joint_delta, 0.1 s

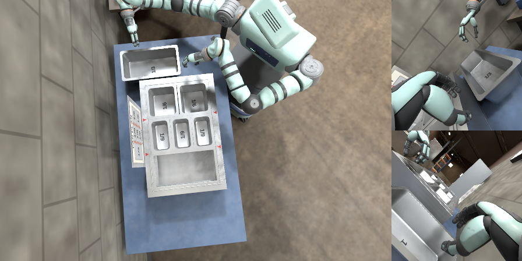R joints 21 67 40 72 150 -118 -19, 462 -543 198, 29 34 -89, 59 67 45, 38, tips 12 14 104, 18 64 106, 3 65 105. L joints 107 5 -62 100 75 -104 103, 385 -246 205, 17 -13 -98, -72 66 -22, 38, tips 13 -14 104, 18 -64 105, 3 -64 105. Torso joints 147. Base. Camera 758 90 1349, -11 -9 -99, -63 78 0

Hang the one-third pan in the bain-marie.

R494481527469471482477501t500500500i500500500m500500500 L523436477395463584452501t500500500 B500500500
